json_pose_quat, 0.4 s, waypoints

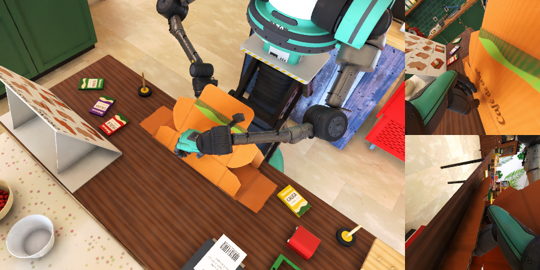R 398 -47 909, 67 -1 -74, 2 100 1, 73, tips 15 3 125, 21 91 125, 4 91 125, -13 91 121, -28 93 108. L 476 -6 944, -8 0 -100, 2 100 0, 15, tips 15 -31 124, 21 -61 125, 4 -62 125, -13 -63 122, -28 -65 109. Base. Camera 913 310 1750, -50 -34 -80, -63 78 6
{"right": {"position": [0.398, -0.047, 0.909], "rotation": [0.360, 0.011, 0.933, -0.001], "gripper": 0.073, "thumb": [0.015, 0.003, 0.125], "index": [0.021, 0.091, 0.125], "middle": [0.004, 0.091, 0.125], "ring": [-0.013, 0.091, 0.121], "little": [-0.028, 0.093, 0.108]}, "left": {"position": [0.476, -0.006, 0.944], "rotation": [0.042, -0.012, -0.999, -0.001], "gripper": 0.015, "thumb": [0.015, -0.031, 0.124], "index": [0.021, -0.061, 0.125], "middle": [0.004, -0.062, 0.125], "ring": [-0.013, -0.063, 0.122], "little": [-0.028, -0.065, 0.109]}, "base": [0.000, 0.000, 0.000]}

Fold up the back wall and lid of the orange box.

{"right": {"position": [0.396, -0.047, 0.894], "rotation": [0.346, 0.006, 0.938, -0.015], "gripper": 0.079, "thumb": [0.015, 0.003, 0.124], "index": [0.033, 0.103, 0.123], "middle": [0.004, 0.090, 0.126], "ring": [-0.012, 0.091, 0.121]}, "left": {"position": [0.526, 0.059, 0.964], "rotation": [0.118, -0.008, -0.993, -0.002], "gripper": 0.027, "thumb": [0.015, -0.027, 0.124], "index": [0.022, -0.072, 0.126], "middle": [0.004, -0.066, 0.125], "ring": [-0.013, -0.066, 0.122], "little": [-0.028, -0.068, 0.109]}, "base": [0.000, 0.000, 0.001]}
